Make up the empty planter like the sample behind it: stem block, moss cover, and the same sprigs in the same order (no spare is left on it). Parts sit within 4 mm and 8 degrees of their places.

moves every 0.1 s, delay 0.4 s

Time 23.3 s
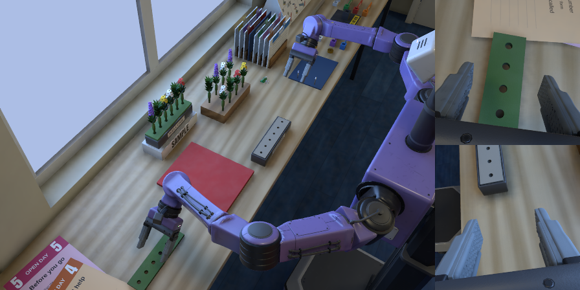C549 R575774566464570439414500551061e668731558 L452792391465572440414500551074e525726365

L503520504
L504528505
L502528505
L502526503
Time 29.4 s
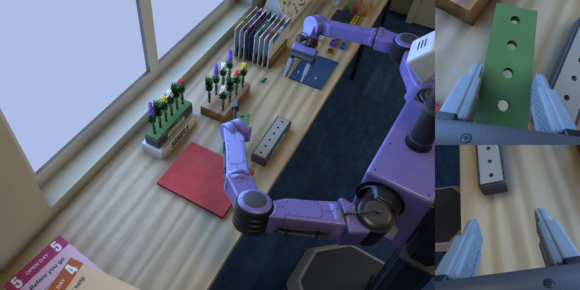C549 R575774566464570439414500551061e668731558 L524784511518572567597500474055e522728392

L511501515
L504501506500503500500
hold
hold
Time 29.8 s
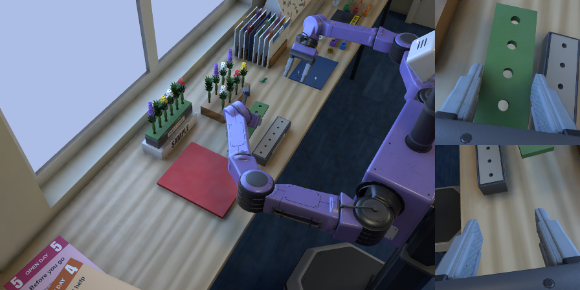C549 R575774567464570439414500551061e668731558 L536785526534572560587500450055e526734410

hold
L509502494
L518505487
L527508481
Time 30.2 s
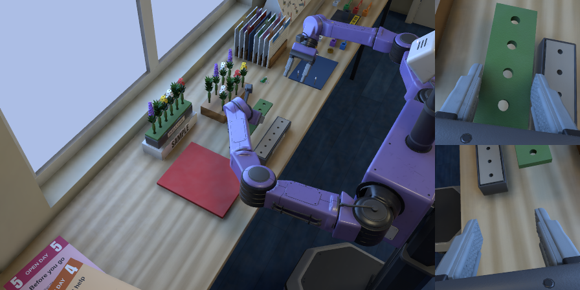C549 R575774566464570439414500551061e668731558 L536786527535572560586500449055e527734412

L531510478500501500500
L533511477
L532511478
L525511482
L517511488
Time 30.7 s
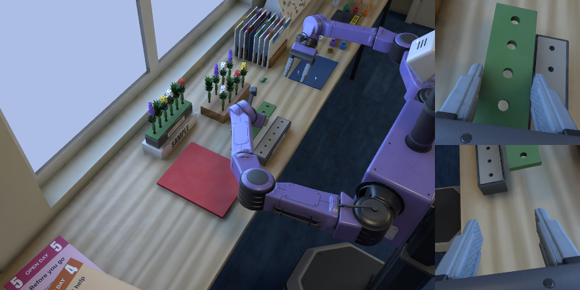C549 R575774566464570438414500551061e668731558 L544788522535572560586501449055e525734406

L508513494
L503513498
hold
L500504500
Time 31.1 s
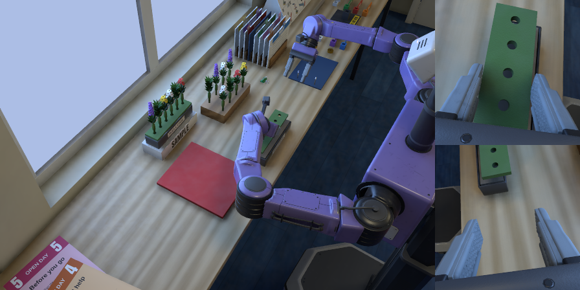C549 R575774566464570438414500551061e668731558 L552791516535572560586501449055e524733401

hold
hold
R496503494504503495461 L500500500500500500513
R492506488509506489500 L500498500
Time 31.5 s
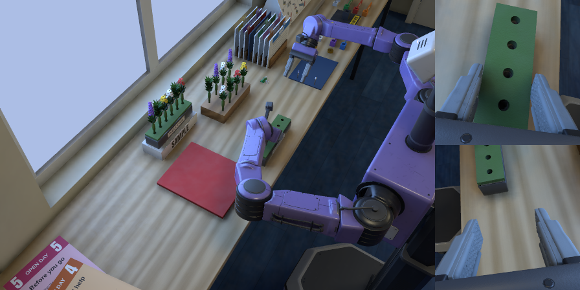C549 R575774567464570438414500551061e668731558 L554795515536572560586500448055e524735401

R489508484513509485500 L500488500
R488508485513511485500 L499477497
R488507489513513487500 L492473489
R488507491512515488500 L484476478
R487506493512517490500 L473478464
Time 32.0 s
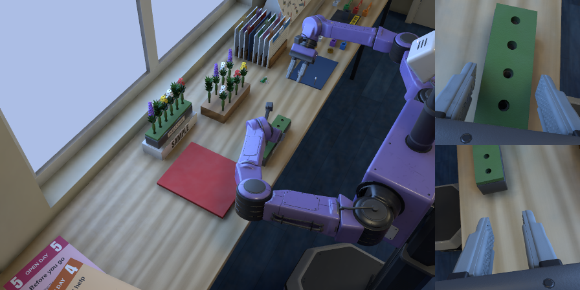C549 R574775564467576444416504555022e667729558 L554795515536572560586500448068e524735401

R486506493511518491500 L465478454
R486505495511519493500 L460479448
R486506496510520494500 L459482446
R486506498510521496500 L459485446
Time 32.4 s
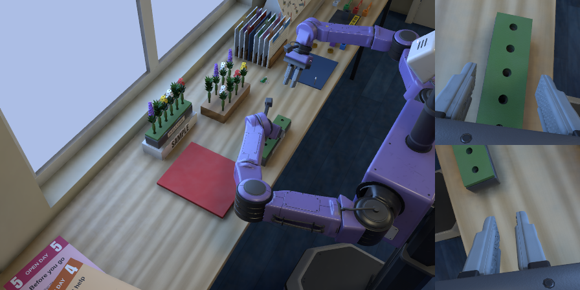C549 R569778560473588461427508568022e664727558 L550787511535572560586500449068e523731394

R485506499509521497500 L458487445
R484505499508521499500 L457488445
R483504500507522500500 L458489446
R483504499507522502500 L465491455
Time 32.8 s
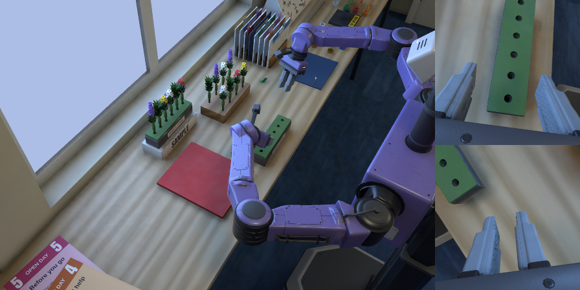C549 R564780559474594479445504583022e661725558 L537780493535572560586501449068e523729375

R482504500507522503500 L474493466
R482504500506521504500e489504499 L485496481
R481504501505521505500e487503498
R480504500504521507500e486503498
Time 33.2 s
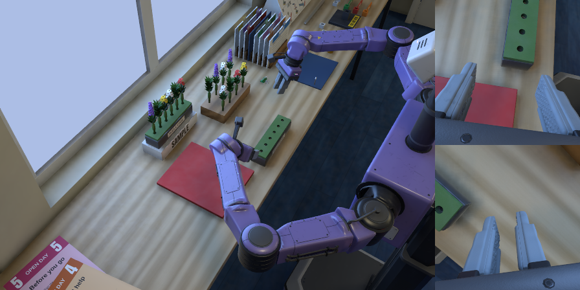C549 R559782558473596495468496595022e657723557 L522775474535572560586500449068e526729360

R478504500504521508500e486501497
R477503499504520510500e487505498
R476503499504519511500e484505497
R475503498503519512500e485506497
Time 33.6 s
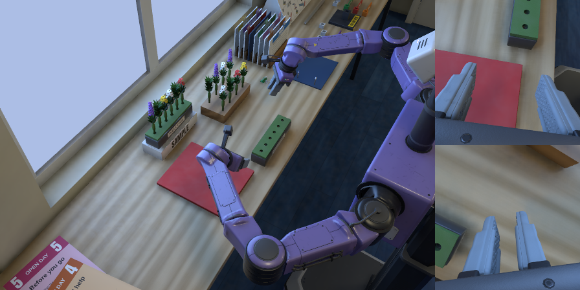C549 R552783559469595509494488599022e652724557 L517774468536572560586500448068e527729357

R474503497502518513500
R472503495501517514500
R471503494500515515500
R469502492500514517500
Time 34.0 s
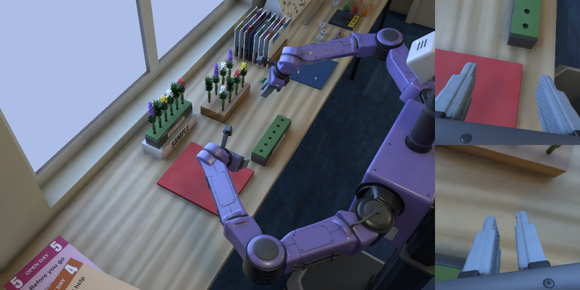C549 R543785558461589524522484596022e647726556 L517774468536572560586500448068e527729357

R468503491499512518500
R468502489499510518500
R470502489499508516500
R479501491499505511500
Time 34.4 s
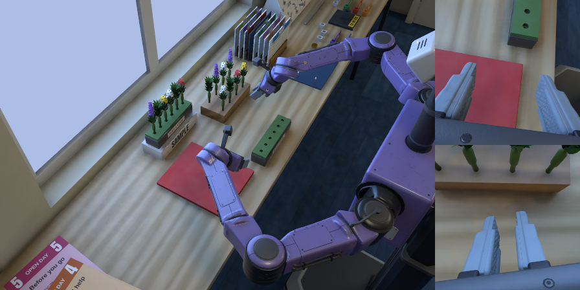C549 R534786557453583532540488591022e641729554 L517774468536572560586500449068e527729357

hold
hold
hold
hold
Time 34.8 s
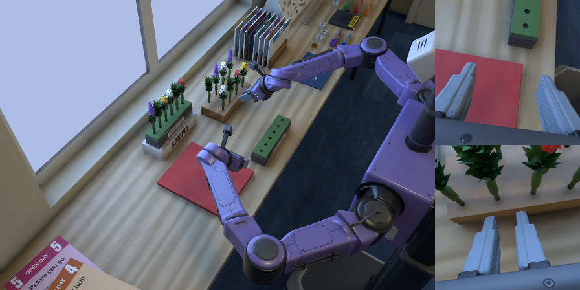C549 R523786553442572537553498585022e635733552 L517774468536572560586500449068e527729357

hold
R491507507500498500500
R481513513
R474517517500497500500
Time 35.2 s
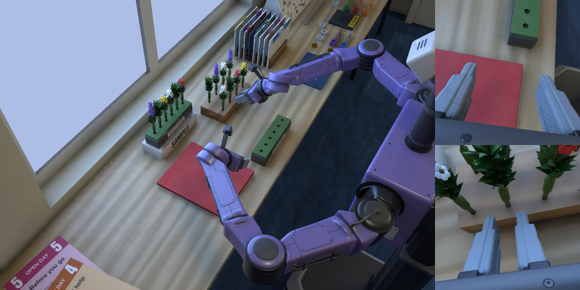C549 R522787553440571538554500584022e635733552 L517774468536572560586500448068e527729357

R474514515
R482508511
hold
hold
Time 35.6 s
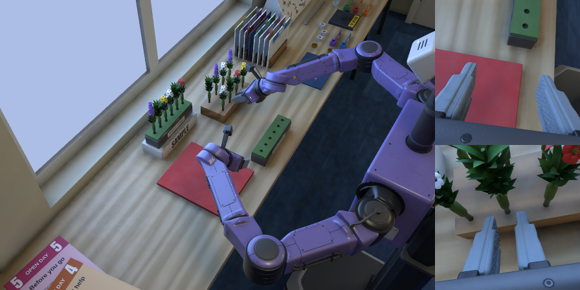C549 R517790556440571536552500585022e632735550 L517774468536572560586500449068e527729357

hold
R500500500500500500486
R500500500
hold
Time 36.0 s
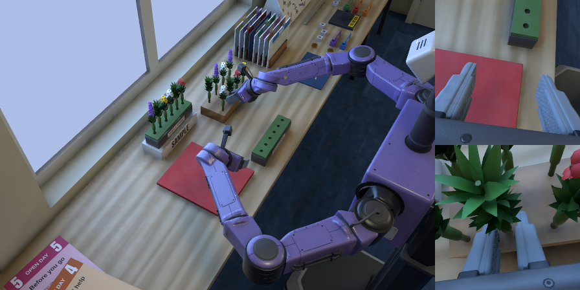C549 R513792559439571536551500586022e628737548 L517774468536572560586500449068e527729357

hold
R500500500500500500497
hold
hold
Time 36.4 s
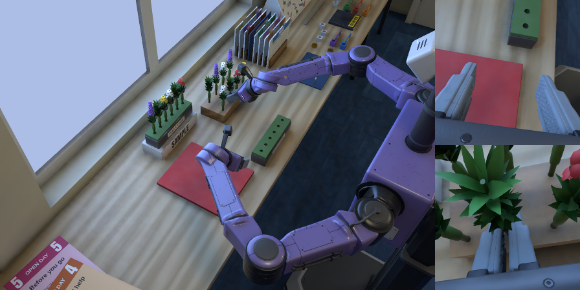C549 R513792559439571536551500586010e628737548 L517774468536572560586500449068e527729357

R500489499
R500477500
R500463500
R502459499
R506460494500502500500
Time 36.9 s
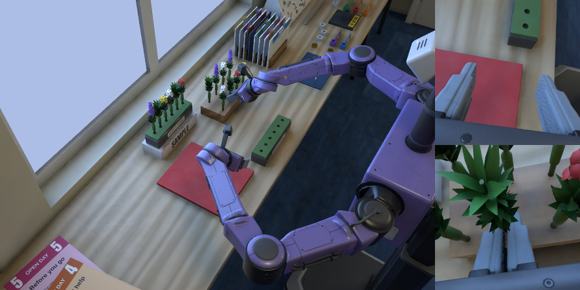C549 R513792559439571536551500586008e628737548 L517774468536572560586500448068e527729357

R511465487500503500500
R520474472
R527482458e513487506
R533489447e514489506
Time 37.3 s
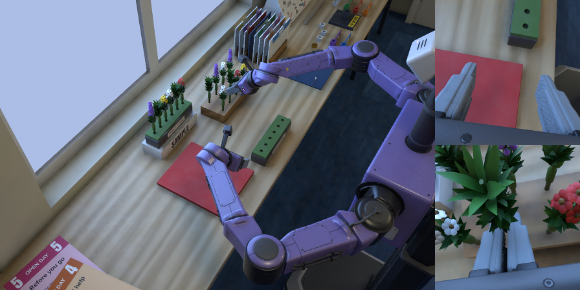C549 R513779559439571536551500586008e629730549 L517774468536572560586500448068e527729357

R534490442e511489504
R535492441
R535494440
R534499440
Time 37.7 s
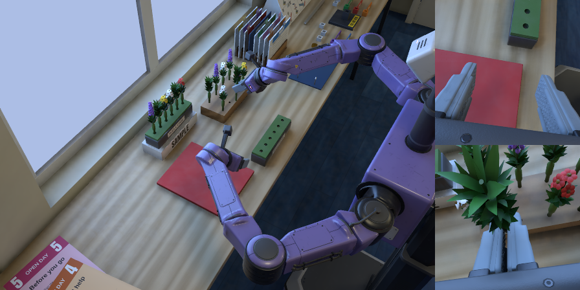C549 R521771546440570538553500585008e634725551 L517774468536572560586500448068e527729357

R533506439500499499500
R530514440500498499500
R527520442
R521523455500498500500
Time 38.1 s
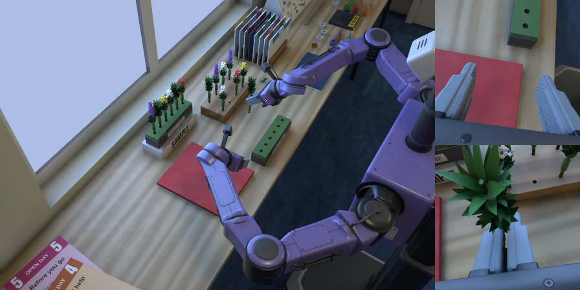C549 R533768526440570538553500585008e636721551 L517774468536572560586500448068e527729357

R515523469
R508516485
R503508493
hold
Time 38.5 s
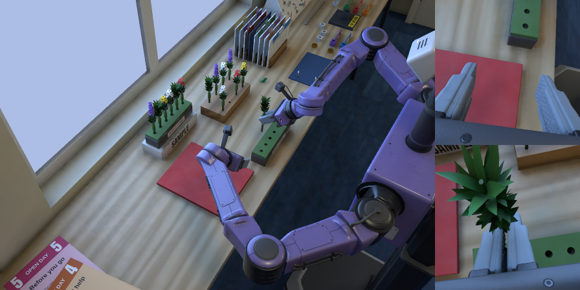C549 R543775505439570537551500586008e630719548 L517774468536572560586500448068e527729357

hold
hold
R500505501
R500509501
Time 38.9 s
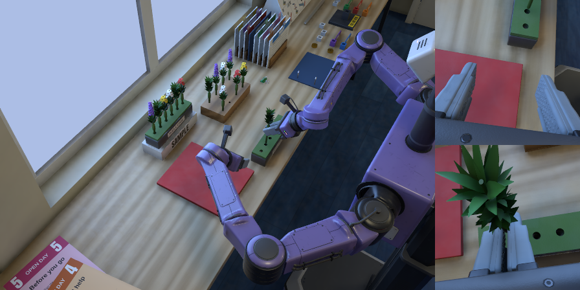C549 R544778502439570536551500586008e628720547 L517774468536572560586500448068e527729357

R500513501
R500512501
R500512500
R501511500
hold
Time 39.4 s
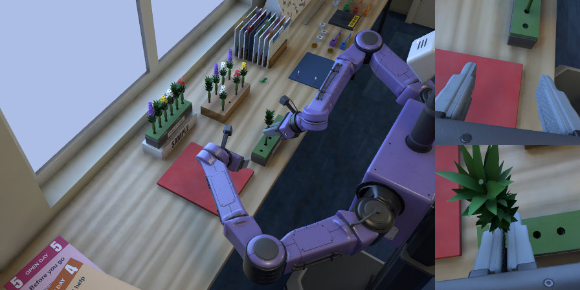C549 R544781502439570536551500586008e628721547 L517774468536572560586500449068e527729357

R500504500
hold
hold
hold
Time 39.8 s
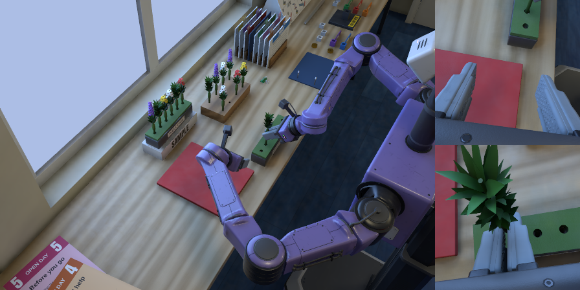C549 R544784502439570536551500586008e627723547 L517774468536572560586500449068e527729357

R501504500
R501509500
R501514500
R500515500
R500515499501500501500
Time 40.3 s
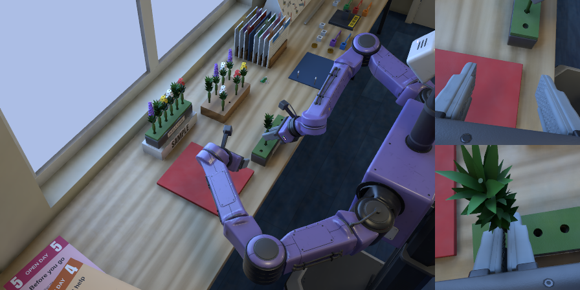C549 R544785502439570536551500586008e627723547 L517774468536572560586500449068e527729357

R501513499
R501509500
R501505500500500500504
R500501500
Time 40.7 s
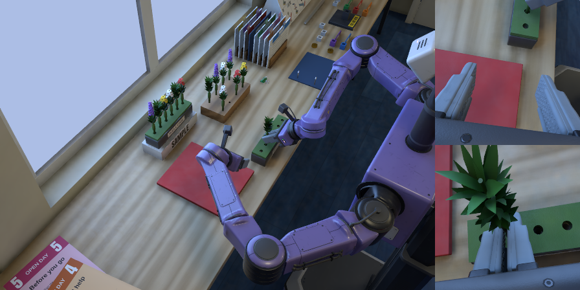C549 R544790502439570536551500586008e626726546 L517774468536572560586500449068e527729357

hold
hold
hold
hold
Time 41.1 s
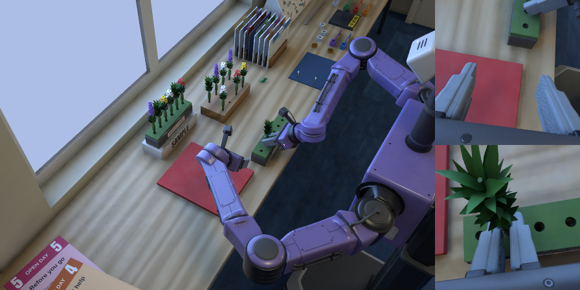C549 R545792502438570537551499586012e625727546 L517774468536572560586500448068e527729357

hold
R511498494500501500505
R522496489
R532493490499500499500
R533492499499499498505
R524493516
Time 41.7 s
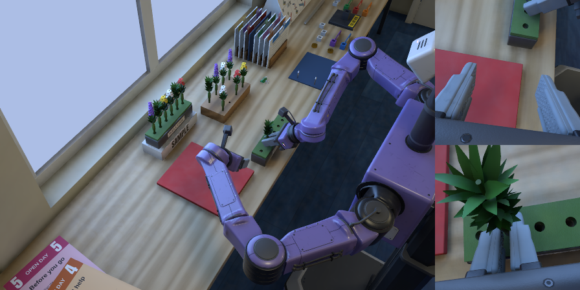C549 R545792502438570537551500586012e625727546 L517774468536572560586500449068e527729357

R512496532
R499497548500500500500
R493497558
R490497563500500501500
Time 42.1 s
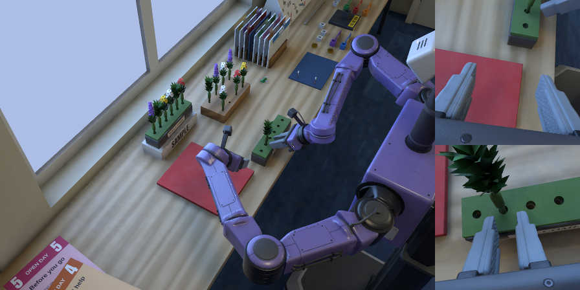C549 R555790500439571536551500586022e630724549 L517774468536572560586500448068e527729357

R490497564
R488497564501500501500
R486496564501500501500e527508505
R483497563
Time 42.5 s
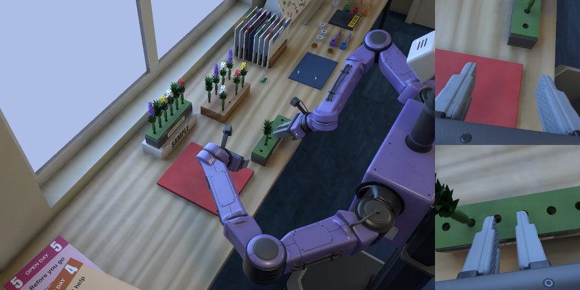C549 R555789516439571536550500586022e646725555 L517774468536572560586500449068e527729357

R481497562
R478498561
R476497560
R474498559500501500500
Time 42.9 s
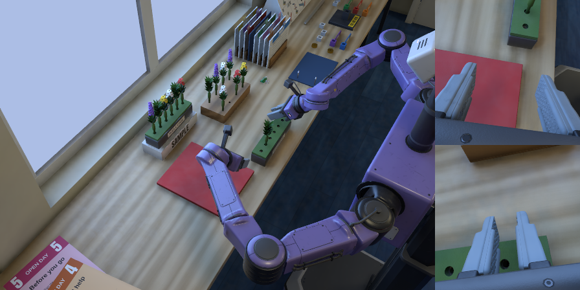C549 R551788538439570536550500586022e656728558 L517774468536572560586500449068e527729357

R474498556
R477498547
R483498537500500500500
R490499521
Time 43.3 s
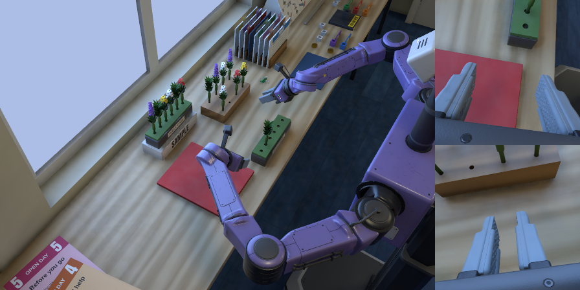C549 R543787560439570536550500586022e656728558 L517774468536572560586500449068e527729357

R495499509
R499499501500500500500
hold
hold
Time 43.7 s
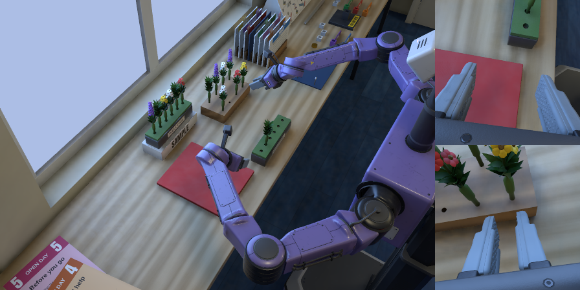C549 R536787576439571536551500586022e651729557 L517774468536572560586500449068e527729357

R491508505
R481514510
R474517514
R475514513
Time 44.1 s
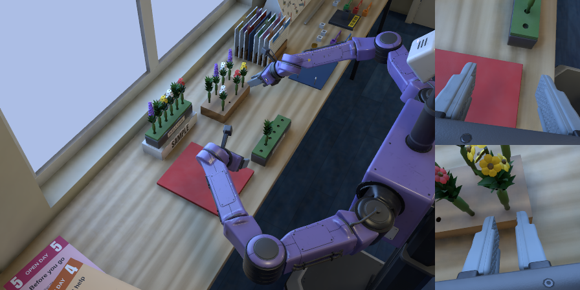C549 R535786577439571536551500586022e651729557 L517774468536572560586500449068e527729357

R483508509
hold
hold
hold
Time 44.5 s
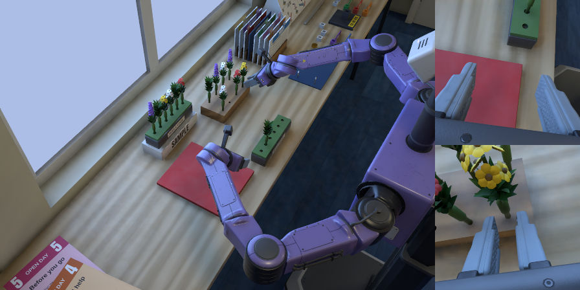C549 R529791580439571536551500586022e643731555 L517774468536572560586500449068e527729357

R500500500500500500485
R500500500
hold
hold
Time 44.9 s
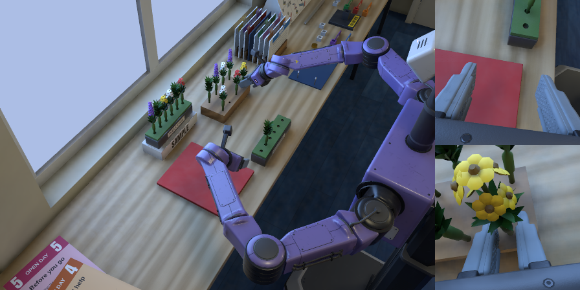C549 R526792582439571536551500586022e641732554 L517774468536572560586500449068e527729357

hold
R500500500500500500497
hold
hold
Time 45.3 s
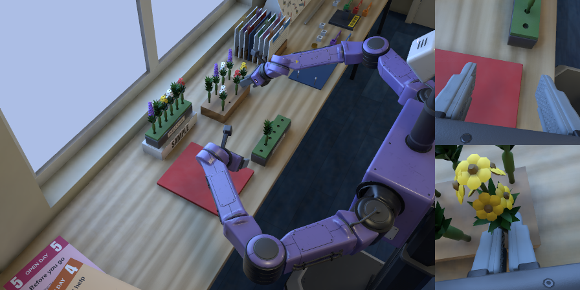C549 R526792582439571536551500586009e641732554 L517774468536572560586500449068e527729357

R500489500
R500477500
R500464500
R502460499
R506456496500501500500
R512457490e515483503
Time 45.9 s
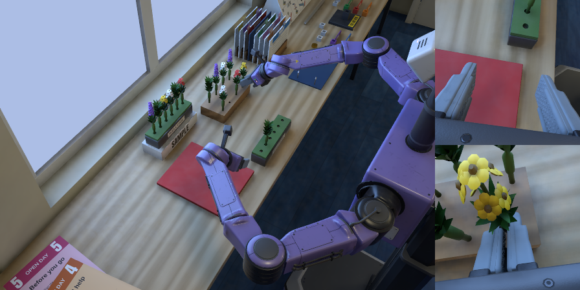C549 R526789582439571536551500586008e641731554 L517774468536572560586500448068e527729357

R516467478e519487504
R518480466
R518493454
R517501445
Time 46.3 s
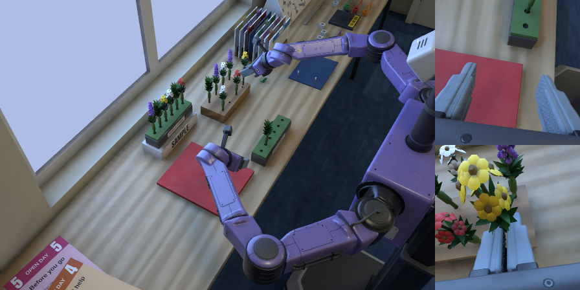C549 R528775581440571537552500586008e644724555 L517774468536572560586500448068e527729357

R517505440
R516506438
R517506438
R517506438500499500500
